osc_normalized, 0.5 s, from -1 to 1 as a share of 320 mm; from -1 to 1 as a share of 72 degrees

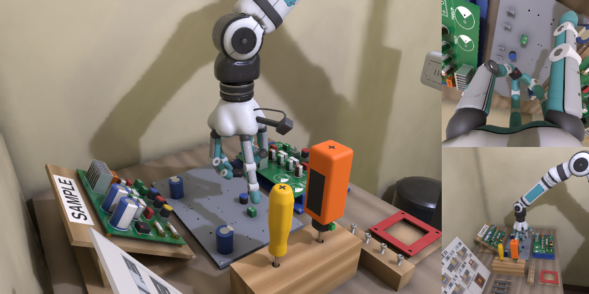R 657 42 75, 1 0 -100, 97 -23 1, 19, tips 0 -17 146, 98 -32 141, 10 15 145, -10 15 146, -93 -30 143. Base. Camera 790 604 420, -16 -88 -45, -98 19 -3

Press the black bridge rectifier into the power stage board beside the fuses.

[-0.423, -0.007, -0.022, 0.000, 0.002, -0.663, 0.95, 0.000, 0.000, 0.000, 0.000, 0.000, 0.000, 0.000, 0.000, 0.000, -0.004, 0.000, 0.001, 0.008, 0.001, 0.003, 0.000, 0.000, 0.000]
